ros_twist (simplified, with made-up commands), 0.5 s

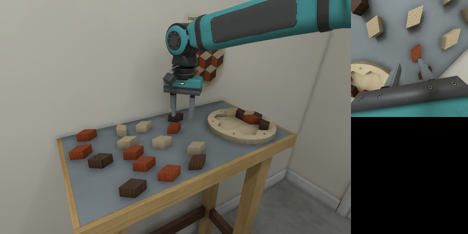R 511 253 65, 0 -1 -100, 54 84 -1, 45. Camera -51 461 342, 85 -28 -44, -30 -95 2

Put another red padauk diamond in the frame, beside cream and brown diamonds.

twist: {linear: {x: 0.002, y: 0.021, z: -0.008}, angular: {x: 0.00, y: -0.01, z: -0.06}}
gripper: {position: 0.045}
